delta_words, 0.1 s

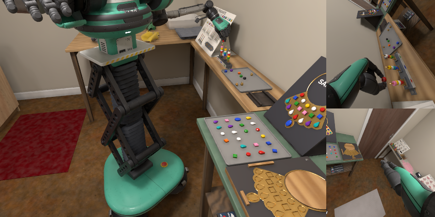R -226 71 418, 0 100 0, 70 0 -72, 30, tips 55 104 74, 27 143 97, 5 153 102, -18 145 97, -40 123 85. L 369 391 1371, 40 90 16, -37 -1 93, 5, tips 15 -31 125, 16 -58 126, 6 -44 70, -10 -40 63, -21 -40 56. Base. Camera 1334, -2 55 84, 100 4 0

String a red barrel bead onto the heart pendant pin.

R right 0 close 1t500500500i500500500m500500499r500500500l500500500 L left 2 down 5 away 13 tipaway 0 close 5t501495499i501504499m500500500r500500500l500500500 B500500500
